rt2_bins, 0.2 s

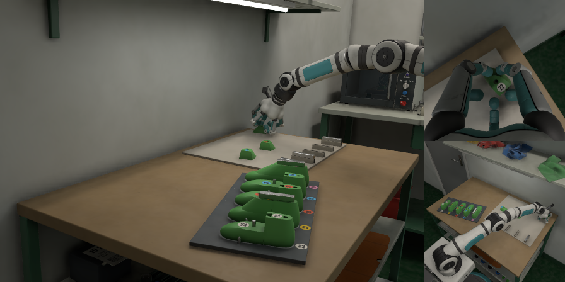R 909 -275 31, 56 -20 -80, -83 -12 -55, 32, tips 0 -18 141, 18 -6 147, 16 22 109, -16 22 108, -26 -9 108. Base. Camera 135 1314 385, 52 -82 -23, -84 -54 3

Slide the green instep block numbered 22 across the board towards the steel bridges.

0 122 130 128 129 128 128 204 128 128 128 128 128 128 128 128 128 128 128 128 128 128 128 128 128 128
